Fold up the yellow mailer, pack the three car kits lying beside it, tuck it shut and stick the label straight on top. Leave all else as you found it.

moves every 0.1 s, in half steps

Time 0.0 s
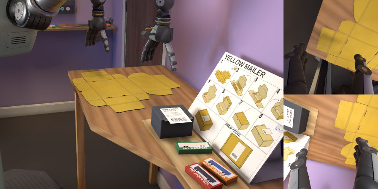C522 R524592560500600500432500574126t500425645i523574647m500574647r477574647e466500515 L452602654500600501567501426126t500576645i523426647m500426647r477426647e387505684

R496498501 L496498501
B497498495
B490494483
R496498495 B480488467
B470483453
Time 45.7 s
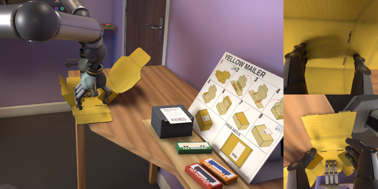C522 R460627539490594533404500471079t500451646i523547647m500547647r477548647e440536449 L446638598501600500475500597126t500573646i523428647m500426646r477426646e406529650

hold
Lt500503500
R499496502
Lt500502499m500501501
Li500499500r500501501
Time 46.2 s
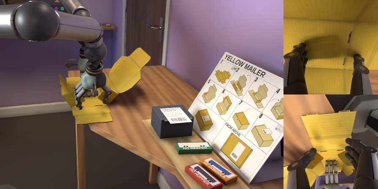C522 R459627539490594533404500471079t500451646i523547647m500547647r477548647e440536449 L445638598501600500474500597126t500575646i523426647m500426646r477425646e406529650

hold
Lm500501501
R496498499499504502500t500503500i500498500m500497500r500498500 Lt500502499r500502501
R494494491496512507500t500505500i500496500m500495500r500496500
R490486480492522517500
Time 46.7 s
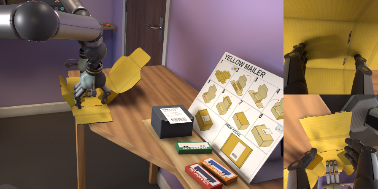C522 R459626537488594532403495477073t500453646i523545647m500544647r477546647e439536449 L445638598501600500474500597126t500576645i523426647m500425646r477425647e406529650

R485480469490530525500i500496500m500495500r500496500
R484478465488536530500i500496500r500496500 Lr500503501
R484478463486540531500r500496500 Lm500502501
R481478462486540533500t500502500 L485526504
R481480462488538532500m500498500r500499500 L480526503501502502500
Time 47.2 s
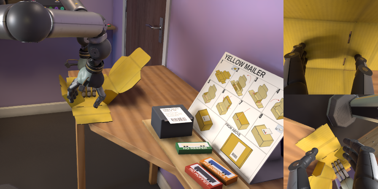C522 R454621527471592528407467514067t500456646i523541647m500541647r477541647e436536445 L445638598501600500475500597126t500576644i523426647m500426647r477426647e406530650

R483480461488538530500t500507499i500496500m500495500r500497500 L476526502t500501500
R484484463490538530500t500501500i500499500m500500499r500499500 L471526502499504502500
R486490464495540528500t500501500m500501500e478510471 L471526500
R490498463501540527500t500499500e470514467 L475526501501504504500
R492508465505540526500 L480526501t500499501
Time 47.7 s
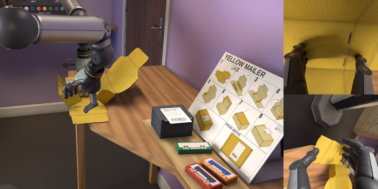C522 R451618516460583538431445547064t500458645i523540647m500540647r477540647e430538437 L443638598502600500476501597126t500577644i523425647m500426647r477426647e405529651

R497516466510542522500 L482526501
R500520469515542519500 Lt500498501
R500528469519542518500 Li500501500r500502500
R500534471521542515500
R503536472523544515500 Lt500497501
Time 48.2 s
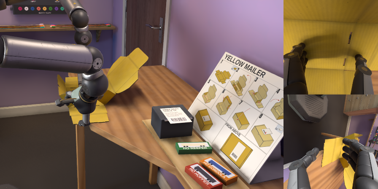C522 R451624509465570562460429557065t500458645i523540647m500540647r477540647e415548424 L443638598502600500477501597126t500578644i523425646m500426647r477426646e405529651

R503536472525546514500
R503534472524544512500 Lt500496502m500502500
R501532473520540511500 Lr500502501
R501524479515530508500
R499514490510520506500 Lt500495502i500502501m500502501
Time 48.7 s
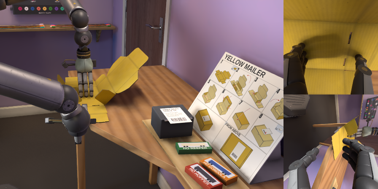C522 R452633502485552584491415551065t500458645i523540647m500540647r477540647e399552417 L443638597502600500477500597126t500578644i523425646m500426646r477426646e405529651

R499506498504510501500
Lt500494502
Lt500494503
R498498501 Li500503502r500502502
R499506502502500499500 Li500504502m500503502
R500520506506502500500 Lt500494503
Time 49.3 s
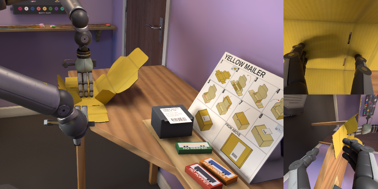C522 R453634502489550586493413549065t500458645i523540647m500540647r477540647e398552416 L443638598502600500477500597126t500577645i523425646m500425646r477426647e405529651

R498542509513504501500 L484524500t500494503r500503501
R499566511519506501500 L486524502t500493503
R498580515523508502500 Li500504502m500504502
R497584518523510502500e565556540 L488522501m500504501
R492574525521508501500 Li500505502
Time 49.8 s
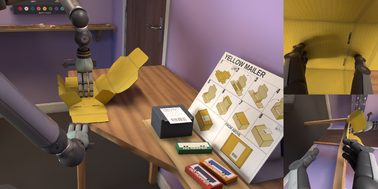C522 R453652505493533594498406533065t500458645i523540647m500540647r477540647e411559423 L443638598501600500477500597126t500577645i523425647m500426647r477426647e405529651

R488550547515506500500
R488524563508504500500 L488522501
R491508556 Lt500492502
R492502539
R495498518 Lt500491503
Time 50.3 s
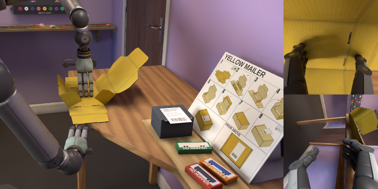C522 R450659518496526596499403526065t500458645i523540647m500540647r477540647e417568429 L443638598501600500477500597126t500577644i523425646m500426646r477426647e405529651

R497498505
hold
Li500505501
Lt500490504
Li500506501
R499490502
R499476502500498500500 Lt500490505m500504502
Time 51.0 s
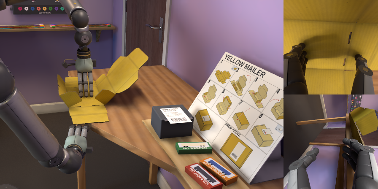C522 R450658518496526596499403526065t500458645i523540647m500540647r477540647e417568429 L443638598501600500477500597126t500577644i523426646m500426646r477426647e405529651

R499458502 Lt500489505i500505503
R499440504500496500500
R498432507500494500500
R499432511502494499500i500501500 Lt500489504r500502500
R497434518504492501500
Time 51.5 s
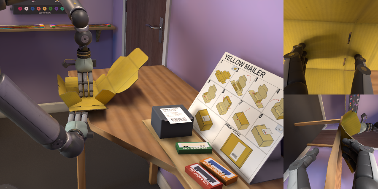C522 R450643520492526596498403526065t500458645i523539647m500540647r477540647e411559423 L443638598501600500477500597126t500576645i523426647m500426647r477426647e405529651

R495436526506490500500
R492442533509488502500
R492446539509486502500i500502499
R492450546511486501500i500503499
R489456551511486503500 Lm500505502r500503502
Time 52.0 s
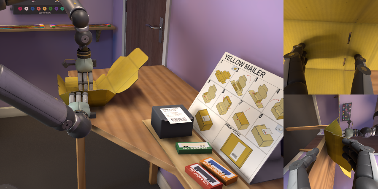C522 R448628529481518597496402518065t500458645i523539646m500540647r477540647e412557423 L443638598501600500477500597126t500576645i523426647m500425647r477426646e405529651

R486464554511488503500i500504500e532504520 Lt500489504
R486472554509492502500e532500520
R486480556504494501500e528506519
R484486556e524510518 Li500506502
R485492552496498499500i500500501e521506517
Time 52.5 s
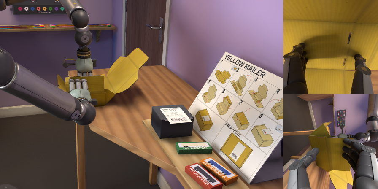C522 R445621542474511596497401511064t500458645i523542646m500540647r477540647e419559428 L443638598501600500477500597126t500576645i523426647m500425647r477426647e405529651

R489496542486500495500i500499501r500501500e516496512
R491498534478500494500i500498500r500501499e510486506
R491500527469500492500e507478502 Lm500506502
R492500525464500491500e512476507 Lt500488504
R492500525464500491500e518476512
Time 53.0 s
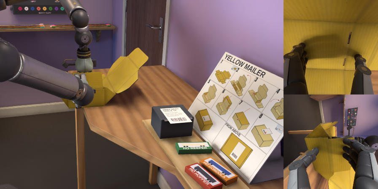C522 R442621552475533591491406532066t500458645i523540646m500541647r477541646e422555430 L443638598501600500477500597126t500576645i523426646m500426647r477426647e405529651

R492500525466500491500
R494502522471500491500 Li500506503r500503501
R495500518479500493500r500500501
R497500511489500497500
Lm500506501
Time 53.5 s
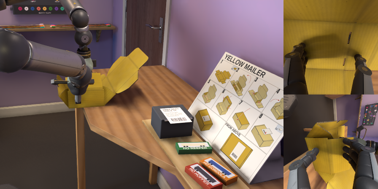C522 R441621556478554581486416552065t500458645i523540646m500541647r477541647e426551433 L443638598501600500477500597126t500576645i523426647m500426647r477426647e405529651

Rr500499500 Lt500488504
R500498494507500502500m500499500
R505498480518500505500
R510496460529500509500 Li500507502m500504502
R514494444540500510500
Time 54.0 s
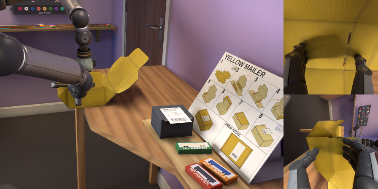C522 R442621552476543587489410542065t500458645i523540646m500540647r477541647e422553430 L443638598501600500477500597126t500576645i523426647m500427646r477426647e405529651

R516500431533500508500r500499500 Lm500503502
R519506424518500505500
R519508426509500502500 Lm500503502
R519512424504500501500 Lt500487505
R519512424502500501500
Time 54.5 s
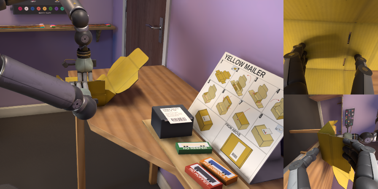C522 R447622532474526593493403525064t500458645i523540646m500540647r477540647e412554423 L443638598501600500477500597126t500576645i523426647m500427647r477426647e405529651

R521510424502500501500
R516508438 Lm500503501
R512508453
R508504475 Lm500502501
hold
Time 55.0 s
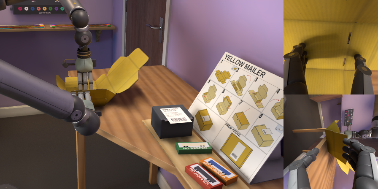C522 R452624517474525593493403524064t500458645i523540646m500540647r477540647e409554421 L443638598501600500477500597126t500576645i523426647m500427647r477426647e405529651

R498500501500500500500
hold
R499498502
R502482506493500498500 L490512501m500502501r500504501
R505462511484500496500 L490500501
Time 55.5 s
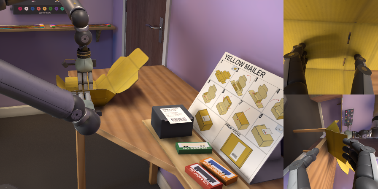C522 R452623517474526593493404525064t500458645i523540646m500540647r477540647e408554421 L443638598501600500477500597126t500575645i523426647m500426647r477426647e405529651

R507432519471500493500 L488480501498502501500t500489504i500506502
R507406525458500489500 L489456505498504501500i500504501
R504394530451498487500 L486440531496518499500t500500501i500498499m500499499r500498499e469458529
R505398534451498487500 L478438558490536501500t500508497i500495498m500498499r500497499e448456554
R501420549451500488500e566454536 L473440576488548501500t500509496i500495498e432460568
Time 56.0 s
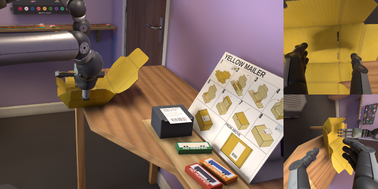C522 R455601523479561576483421559064t500458645i523540646m500540647r477540647e408548421 L439626604500600496492504600123t500568648i523430648m500427647r477428647e398521659

R496448568451500488500 L473442584486552502500t500507497i500496499e427466566
R492474583451500487500 L473444584486554502500t500505498r500499500
R483494598451500487500 L471444583488556501500
R479506605451500487500 L478456572488556501500
R479510603453500488500 L488472561489554499500
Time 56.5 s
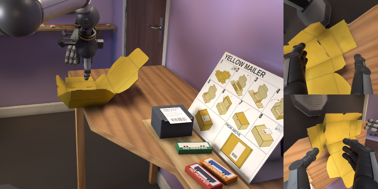C522 R453595545489591540476458588064t500458645i523540646m500540647r477540647e435529445 L433612625494599485541516590126t500576645i523426647m500426647r477426646e378514674

R479516599458498489500e580424679 L501488549488554495500
R480528595461498488500e550422683 L514504538488556493500
R483546583466500489500e531450674 L522516529490558492500e516520500
R487568572473500493500e520480656 L526520526489560491500e522526498
R490572555482500495500e509496624 L526522526487560489500e524530498
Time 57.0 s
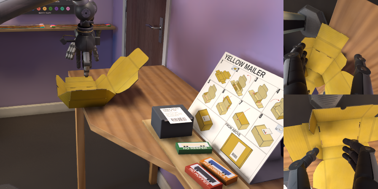C522 R449606568498600506474493596064t500458645i523540646m500540647r477540647e448514491 L437613636489597479582521554126t500576645i523426647m500426647r477426646e377516676

R494558537488500495500e504506590 L527522524487560489500e526522491
R495534520493500498500 L522518519489552491500e529518486
R496514507 L518512514492540492500e524518489
L510508508495526495500e515518496
Le512512497
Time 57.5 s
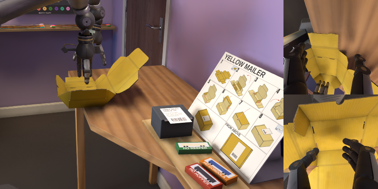C522 R448615574500600500474500596064t500458645i523540646m500540647r477540647e449515504 L442618641486596474597518513126t500576645i523426647m500426647r477426646e382521675

hold
hold
hold
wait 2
R500498494 L499498496
hold
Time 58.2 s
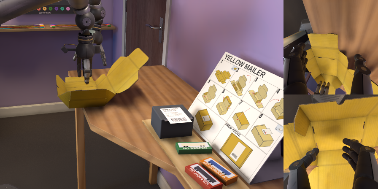C522 R448615573500600500473500596064t500458645i523540646m500540647r477540647e449515504 L443618641486596474598518513126t500576645i523426647m500426647r477426646e383521675

L499498496
hold
R498500499
R498502499
R498512499
R498528499
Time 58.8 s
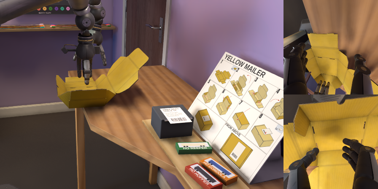C522 R448616573500600500473500596064t500458645i523540646m500540647r477540647e449516504 L443618641486596474598518513126t500576645i523426647m500426647r477426646e383521675

R498548501
R497564503
R496566501
R498560501
R498544499499500498500e504524515
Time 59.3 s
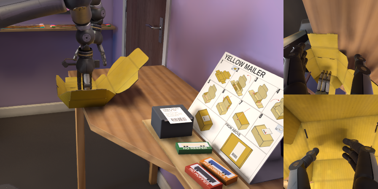C522 R448632574499600500473500596064t500458645i523540646m500540647r477540647e452526508 L443618641486596474598518513126t500576645i523426647m500426647r477426646e383521675

R497528497
R498518499
R499518498
R499516498m500501500
R499518496r500502501 L501502496
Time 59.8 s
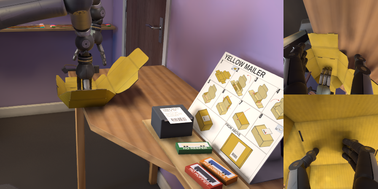C522 R447637574500600500473500596064t500458645i523540646m500539646r477539646e453528509 L442618641486596474598518513126t500576645i523426647m500426647r477426646e383521675

R499520496i500501501 L509518487
L515536473
Rm500503501 L521542455501500502500
Rr500503501 L522534444
Ri500502501 L515524440499502504500
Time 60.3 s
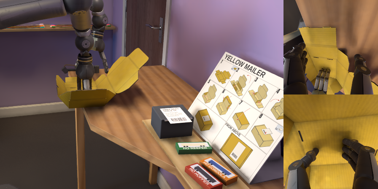C522 R447637574500600501473499596064t500458645i523540646m500539646r477539646e453529509 L446625634485596474597519513126t500576645i523426647m500426647r477426646e390527670

Rm500504501r500504501 L502512446498502507500
L477502461498500507500
Ri500502501 L453496473498500507500
Rm500504501r500504501 L442492478498500507500t500499500
L438496478496500509500t500497501e483496515
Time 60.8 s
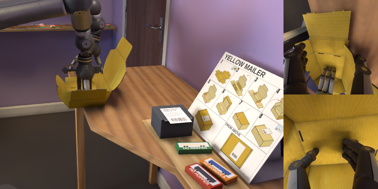C522 R447637574500600501473499596064t500458645i523540646m500539646r477539646e453529509 L439627622479594473596525512126t500578644i523426647m500426647r477426646e390528670

Rm500505501 L440494477497500511500t500497501
Ri500502501r500505501 L440494477498500509500
L444498476
Ri500502501m500505501 L446502476499502498500t500497501
Rr500505501 L460514484505502482500
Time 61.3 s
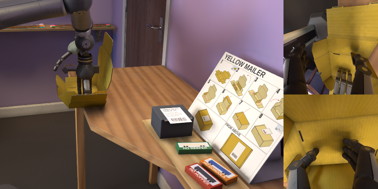C522 R447637574500600501473499596064t500458645i523540646m500540646r477540646e453529509 L423626616475593472595529511126t500576645i523426647m500426647r477426646e384528676

R499520498 L477526492511500464500
Rm500506501 L488526495512500459500
Rt500499501r500506501 L493518498508500469500
L498510499504500484500
Lt500501500
